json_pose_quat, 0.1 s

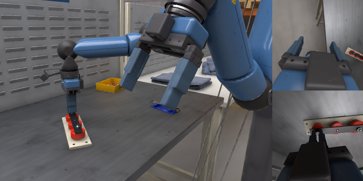R 650 -94 65, 0 0 -100, -36 93 0, 12. L 444 407 284, 45 24 -86, 53 -85 4, 94. Base. Camera 503 766 391, -11 -95 -28, -99 11 2
{"right": {"position": [0.650, -0.094, 0.065], "rotation": [0.002, 0.185, -0.983, 0.002], "gripper": 0.012}, "left": {"position": [0.444, 0.407, 0.284], "rotation": [0.054, -0.926, -0.271, -0.257], "gripper": 0.094}, "base": [0.000, 0.000, 0.000]}

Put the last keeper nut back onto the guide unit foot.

{"right": {"position": [0.649, -0.093, 0.063], "rotation": [0.004, 0.186, -0.983, 0.001], "gripper": 0.027}, "left": {"position": [0.444, 0.408, 0.283]}}
